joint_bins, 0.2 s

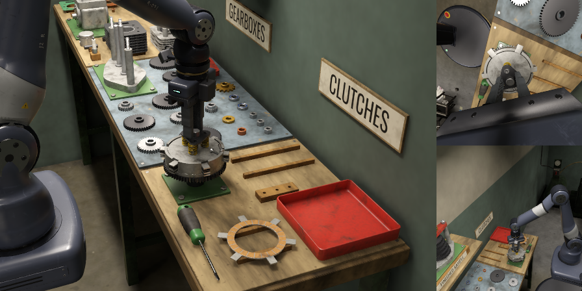R joints -15 27 98 0 55 -112, 440 103 140, -1 -1 -100, 79 61 -1, 27. Torso joints 478. Base. Camera 83 -880 715, 33 79 -51, 92 -39 0

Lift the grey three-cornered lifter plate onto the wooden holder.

128 128 127 128 128 128 29 128 128 128 128
